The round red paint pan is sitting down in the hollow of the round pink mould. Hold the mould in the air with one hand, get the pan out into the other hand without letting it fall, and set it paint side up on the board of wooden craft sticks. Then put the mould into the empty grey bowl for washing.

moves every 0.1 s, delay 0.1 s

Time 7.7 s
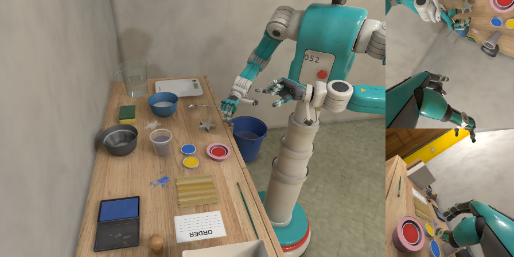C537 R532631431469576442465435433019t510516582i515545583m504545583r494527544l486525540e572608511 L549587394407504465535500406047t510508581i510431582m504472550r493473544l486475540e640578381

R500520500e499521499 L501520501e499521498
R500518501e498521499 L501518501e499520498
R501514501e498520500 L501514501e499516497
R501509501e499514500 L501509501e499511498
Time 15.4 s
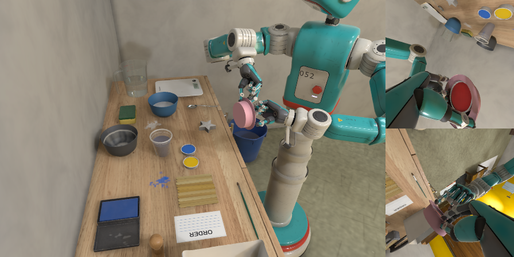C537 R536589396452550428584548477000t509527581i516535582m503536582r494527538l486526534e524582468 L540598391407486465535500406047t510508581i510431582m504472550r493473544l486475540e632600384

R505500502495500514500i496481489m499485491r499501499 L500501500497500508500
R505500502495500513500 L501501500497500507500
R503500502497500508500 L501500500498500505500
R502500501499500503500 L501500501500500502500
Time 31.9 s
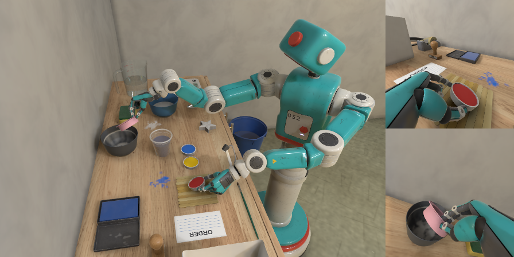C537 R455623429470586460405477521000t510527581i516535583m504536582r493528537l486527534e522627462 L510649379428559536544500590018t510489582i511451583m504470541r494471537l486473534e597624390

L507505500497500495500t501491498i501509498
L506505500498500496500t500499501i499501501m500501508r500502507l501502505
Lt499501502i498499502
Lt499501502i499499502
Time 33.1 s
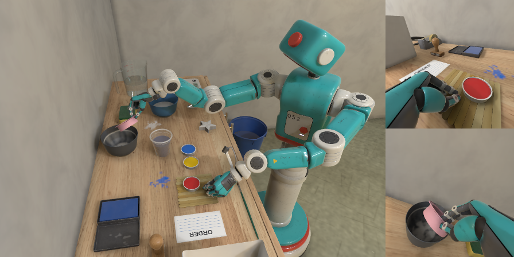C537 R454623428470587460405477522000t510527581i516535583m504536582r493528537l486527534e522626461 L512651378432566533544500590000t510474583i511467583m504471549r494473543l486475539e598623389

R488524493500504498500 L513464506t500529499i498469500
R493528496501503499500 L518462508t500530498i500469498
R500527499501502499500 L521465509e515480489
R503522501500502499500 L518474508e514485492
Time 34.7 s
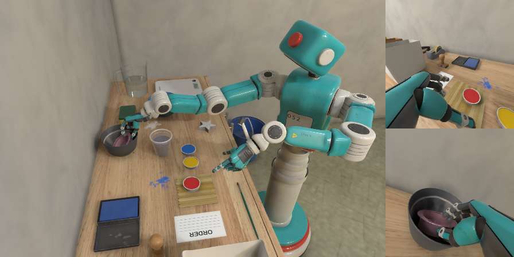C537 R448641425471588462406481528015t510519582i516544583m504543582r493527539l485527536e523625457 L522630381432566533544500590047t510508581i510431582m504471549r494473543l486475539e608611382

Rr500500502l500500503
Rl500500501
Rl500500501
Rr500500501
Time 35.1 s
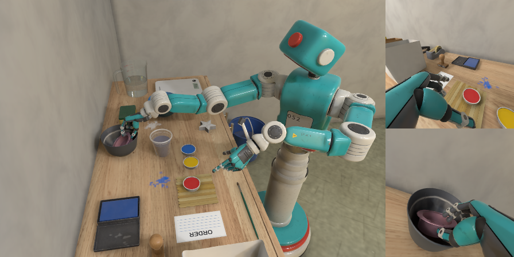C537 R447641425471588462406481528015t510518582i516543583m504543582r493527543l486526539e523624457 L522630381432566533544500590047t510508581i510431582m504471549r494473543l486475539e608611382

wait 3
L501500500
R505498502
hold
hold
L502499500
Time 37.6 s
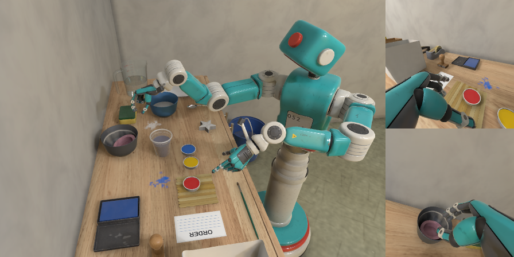C537 R461613422471588462406481528015t510518582i516543583m504543582r493527543l486526539e523619454 L522630381432566533544500590046t510507581i510431582m504471549r494473543l486475539e607611382

hold
hold
hold
hold
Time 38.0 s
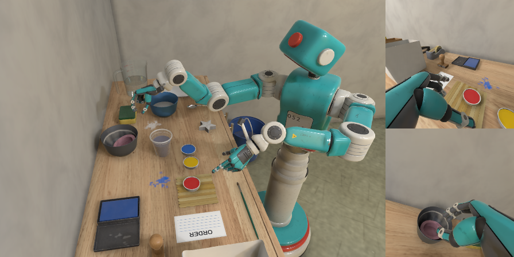C537 R461613422471588462406481528015t510518582i516543583m504543582r493527543l486526539e523619454 L522630381432566533544500590046t510507581i510431582m504471549r494473543l486475539e607611382

hold
hold
hold
hold
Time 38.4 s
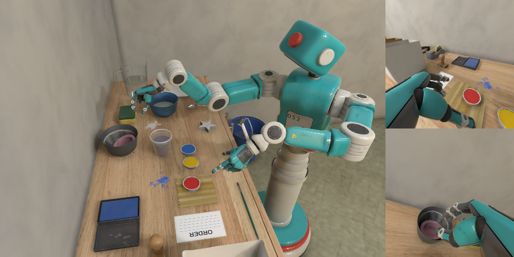C537 R461613422471588462406481528015t510518582i516543583m504543582r493527543l486526539e523619454 L522630381432566533544500590046t510507581i510431582m504471549r494473543l486475539e607611382

done
